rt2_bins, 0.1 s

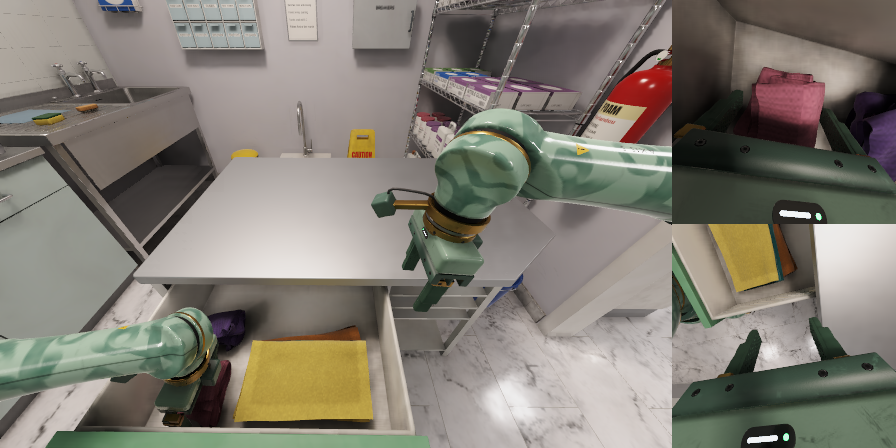R 441 -128 919, 1 11 -99, 100 0 1, 66. L 359 275 677, -4 21 -98, 100 0 -4, 104. Base. Head 0 40. Camera 226 0 1221, 77 0 -64, 0 -100 0

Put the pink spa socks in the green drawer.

0 128 128 128 128 128 128 103 128 128 131 128 128 128 13 128 128 128 128 128
